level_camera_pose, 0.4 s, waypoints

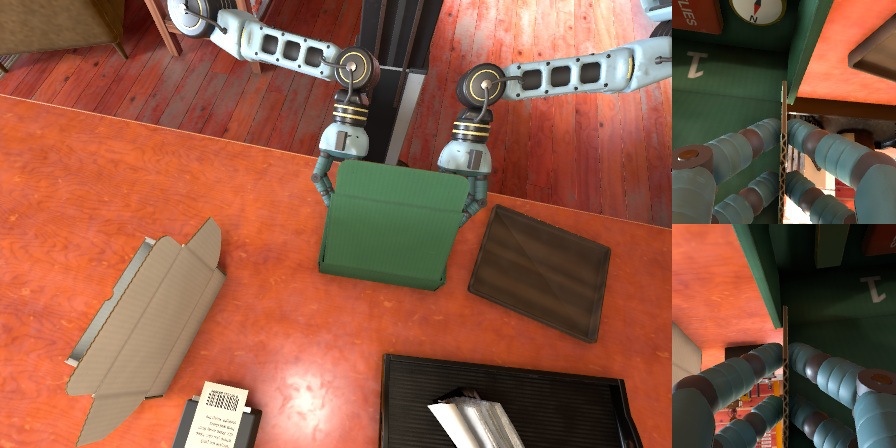R 10 588 298, -16 64 -75, 96 -7 -26, 0, tips 19 -6 131, 19 8 131, -19 8 131, -19 -6 130. L 224 587 264, -9 64 -76, 100 7 -6, 0, tips 18 6 131, 19 -7 131, -19 -8 130, -19 6 131. Base. Camera 744, 2 92 39, 100 -2 0
R502647324484564425596493474000t500500500i500500500m500500500r500500500 L556647316491564424600507494000t500500500i500500500m500500500r500500500 B500500500

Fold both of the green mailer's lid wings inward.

R503652328484547414597492477000t500511495i500484493m500485493r500514493 L556653320488547412599508491000t500490495i500516492m500514493r500485492
